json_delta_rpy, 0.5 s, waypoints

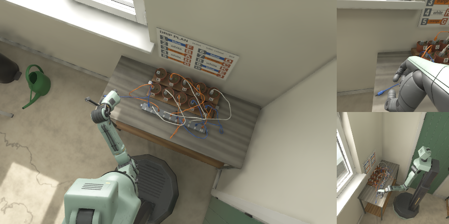R 480 370 120, 9 52 -85, 90 -40 -15, 13, tips 22 34 128, 23 79 130, 8 53 89, -13 48 79. Base. Camera 212 -150 1519, 23 10 -97, 38 -93 0

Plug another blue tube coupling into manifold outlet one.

{"arm": {"position": {"x": 20.7, "y": 30.4, "z": -46.2}, "rotation": {"roll": -7.1, "pitch": -2.7, "yaw": 27.0}, "thumb": {"thumb_x": -0.1, "thumb_y": 0.1, "thumb_z": 0.0}, "index": {"index_x": 0.0, "index_y": -0.2, "index_z": -0.1}, "middle": {"middle_x": 0.0, "middle_y": 0.0, "middle_z": 0.1}, "ring": {"ring_x": 0.0, "ring_y": 0.6, "ring_z": -0.6}}}
